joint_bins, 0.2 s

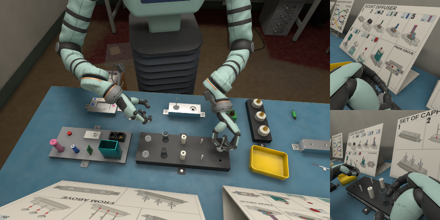R joints 15 35 -20 112 77 -53 55, 450 -99 108, -8 83 -56, 100 10 0, 18, tips 13 18 91, 14 61 91, 5 37 63. L joints 28 17 -32 94 143 67 -79, 593 94 80, 63 -54 -56, -65 -76 0, 0, tips 15 -31 90, 16 -46 91, 6 -37 59. Torso joints 289. Camera 818 -95 618, -59 7 -81, 12 99 -1

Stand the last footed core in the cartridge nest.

128 128 128 128 128 128 128 58 128 128 128 128 128 128 128 128 128 113 141 120 162 140 130 116 0 128 128 128 128 128 128 128 128 128 128
